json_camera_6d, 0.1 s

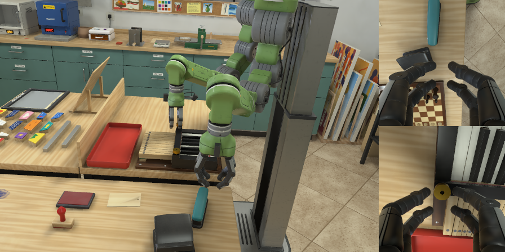R -61 -12 1342, -5 89 45, 9 45 -89, 35, tips 19 -26 147, 18 25 147, -18 23 146, -18 -23 146. L 66 147 846, -5 89 45, 99 10 -8, 18, tips 19 17 147, 18 -17 146, -18 -17 146, -18 17 146. Base. Camera 677, 6 -89 -45
{"right": {"position": [-0.061, -0.012, 1.342], "rotation": [0.994, 0.005, 0.108, 0.094, 0.449, -0.889], "gripper": 0.035, "thumb": [0.019, -0.026, 0.147], "index": [0.018, 0.025, 0.147], "middle": [-0.018, 0.023, 0.146], "ring": [-0.018, -0.023, 0.146]}, "left": {"position": [0.066, 0.147, 0.846], "rotation": [0.116, -0.439, 0.891, 0.992, 0.100, -0.080], "gripper": 0.018, "thumb": [0.019, 0.017, 0.147], "index": [0.018, -0.017, 0.146], "middle": [-0.018, -0.017, 0.146], "ring": [-0.018, 0.017, 0.146]}, "base": [0.000, 0.000, 0.000]}

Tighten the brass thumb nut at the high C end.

{"right": {"position": [-0.058, -0.009, 1.335], "rotation": [0.830, -0.206, 0.519, 0.555, 0.403, -0.727], "gripper": 0.035, "thumb": [0.019, -0.026, 0.147], "index": [0.018, 0.026, 0.147], "middle": [-0.018, 0.025, 0.146], "ring": [-0.018, -0.025, 0.147]}, "left": {"position": [0.066, 0.147, 0.846], "rotation": [0.116, -0.438, 0.891, 0.992, 0.100, -0.080], "gripper": 0.018, "thumb": [0.019, 0.018, 0.146], "index": [0.018, -0.018, 0.146], "middle": [-0.018, -0.017, 0.146], "ring": [-0.018, 0.018, 0.146]}, "base": [0.000, 0.000, 0.000]}
